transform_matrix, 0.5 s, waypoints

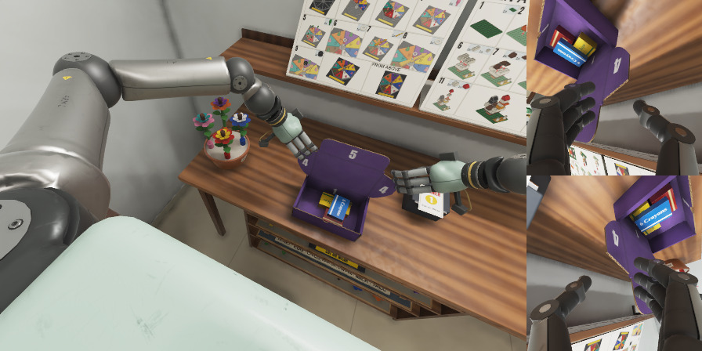R 625 -180 995, 34 53 -78, -79 60 6, 58, tips 0 -41 145, 23 35 147, 0 35 147, -23 35 147. L 618 128 991, 34 -51 -79, 77 63 -7, 52, tips 0 36 145, 23 -34 147, 0 -34 147, -23 -34 147. Base. Camera 120 32 1501, 52 26 -81, 44 -90 0
right matrix: -0.503 -0.794 0.342 0.625 -0.595 0.605 0.529 -0.180 -0.627 0.062 -0.777 0.995; gripper: 0.058; thumb: 0.000 -0.041 0.145; index: 0.023 0.035 0.147; middle: 0.000 0.035 0.147; ring: -0.023 0.035 0.147
left matrix: -0.536 0.771 0.343 0.618 0.584 0.632 -0.509 0.128 -0.609 -0.073 -0.790 0.991; gripper: 0.052; thumb: 0.000 0.036 0.145; index: 0.023 -0.034 0.147; middle: 0.000 -0.034 0.147; ring: -0.023 -0.034 0.147
base: 0.000 0.000 0.000

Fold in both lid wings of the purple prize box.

right matrix: -0.505 -0.793 0.342 0.627 -0.595 0.606 0.528 -0.179 -0.626 0.063 -0.777 0.994; gripper: 0.051; thumb: 0.000 -0.036 0.145; index: 0.023 0.034 0.147; middle: 0.000 0.034 0.147; ring: -0.023 0.032 0.147
left matrix: -0.538 0.771 0.342 0.620 0.584 0.633 -0.508 0.130 -0.608 -0.074 -0.790 0.989; gripper: 0.050; thumb: 0.000 0.035 0.145; index: 0.023 -0.033 0.147; middle: 0.000 -0.033 0.147; ring: -0.023 -0.033 0.147
base: 0.000 0.000 0.001
